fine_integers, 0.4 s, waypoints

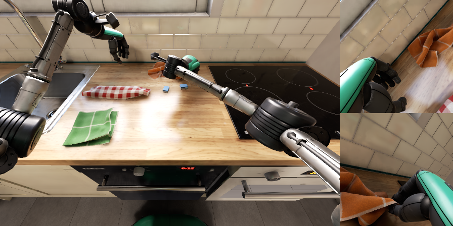R 733 -85 195, 49 -16 -86, 67 -56 48, 0, tips 14 39 125, 20 49 125, 3 47 125, -13 47 121, -28 49 109. L 685 202 285, 11 -3 -99, -94 31 -12, 29, tips 16 -27 123, 21 -71 125, 4 -71 125, -13 -73 122, -28 -75 109. Base. Head 0 39. Camera 145 0 523, 68 0 -73, 0 -100 0
73280,-8498,19483,24323,12086,5332,0,1423,3915,12519,2001,4869,12492,346,4657,12506,-1253,4718,12144,-2805,4916,10944,68460,20168,28509,-17975,24806,-1401,2907,1588,-2696,12293,2074,-7073,12453,430,-7132,12451,-1262,-7252,12154,-2775,-7488,10940,0,0,0,6,6797

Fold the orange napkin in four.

73066,-8832,20641,22908,15128,5563,46,1807,6574,11367,1977,3568,11909,453,4065,12182,-1253,4712,12145,-2786,4989,10938,69351,18156,27766,-18716,24361,-1180,3576,1496,-2152,12481,2074,-7235,12549,430,-7233,12541,-1267,-7258,12158,-2769,-7454,10949,4,-8,1,31,6812
